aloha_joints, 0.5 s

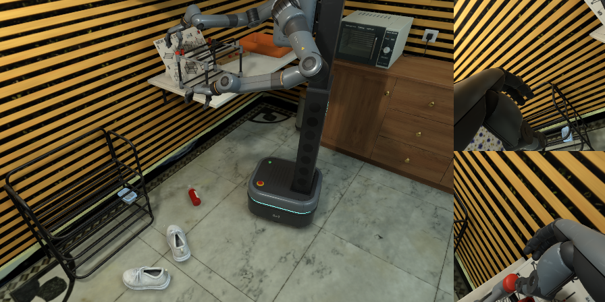R joints 56 16 -48 70 21 -63 46, 734 23 1066, 14 3 -99, 97 19 14, 40, tips 17 19 123, 26 75 125, 6 76 125, -15 75 121. L joints -47 47 3 123 6 -12 39, 398 417 955, 40 -1 -92, -92 1 -40, 60, tips 17 -9 124, 27 -85 125, 6 -85 125, -16 -85 121. Torso joints 784. Base. Camera -220 1557 1642, 31 -74 -60, -93 -37 -2
[-0.820, 0.826, 0.051, 2.146, 0.110, -0.212, 0.673, 0.62, 0.017, -0.009, 0.124, 0.027, -0.085, 0.125, 0.006, -0.085, 0.125, -0.016, -0.085, 0.121, 0.983, 0.274, -0.837, 1.219, 0.361, -1.097, 0.809, 0.42, 0.017, 0.019, 0.123, 0.026, 0.075, 0.125, 0.006, 0.076, 0.125, -0.015, 0.075, 0.121, 0.784, 0.000, 0.000, 0.000]

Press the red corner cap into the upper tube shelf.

[-0.808, 0.831, 0.045, 2.139, 0.113, -0.217, 0.675, 0.63, 0.017, -0.008, 0.124, 0.027, -0.085, 0.125, 0.006, -0.085, 0.125, -0.016, -0.086, 0.121, 0.944, 0.257, -0.864, 1.163, 0.276, -0.980, 0.854, 0.42, 0.017, 0.019, 0.123, 0.026, 0.074, 0.125, 0.006, 0.075, 0.125, -0.015, 0.075, 0.121, 0.784, 0.000, 0.000, 0.000]
